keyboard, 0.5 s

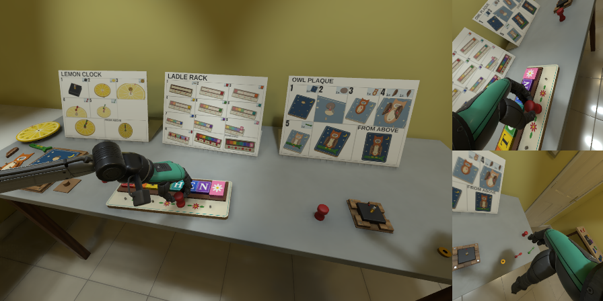R 474 224 183, 0 100 -1, 84 1 54, 96, tips 15 -12 123, 21 106 124, 4 106 125, -13 107 122, -28 104 102. L -150 434 330, -3 100 4, -78 0 -63, 19, tips 15 -31 124, 24 -64 125, 6 -64 124, -10 -41 56, -22 -41 51. Base. Head 11 32. Camera 494, -2 63 77, 100 3 0

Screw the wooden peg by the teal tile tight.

L> d1 k1 e48 j1 x15
